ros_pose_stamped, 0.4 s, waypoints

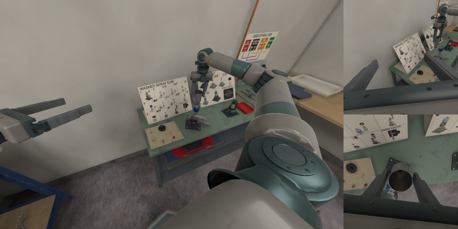R 559 -610 233, 1 0 -100, -51 -86 0, 67. L 582 36 436, 50 -82 -28, -84 -53 6, 128. Camera 122 -52 688, 58 -44 -68, -60 -80 0
right_pose: {position: {x: 0.5588, y: -0.6099, z: 0.2335}, orientation: {x: 0.964, y: -0.266, z: 0.003, w: 0.001}}
right_gripper: {position: 0.0672}
left_pose: {position: {x: 0.5820, y: 0.0363, z: 0.4356}, orientation: {x: 0.709, y: -0.372, z: 0.514, w: 0.309}}
left_gripper: {position: 0.1280}

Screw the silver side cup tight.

right_pose: {position: {x: 0.5593, y: -0.6095, z: 0.2326}, orientation: {x: 0.965, y: 0.263, z: 0.006, w: 0.002}}
left_pose: {position: {x: 0.5821, y: 0.0363, z: 0.4354}, orientation: {x: 0.708, y: -0.371, z: 0.515, w: 0.309}}
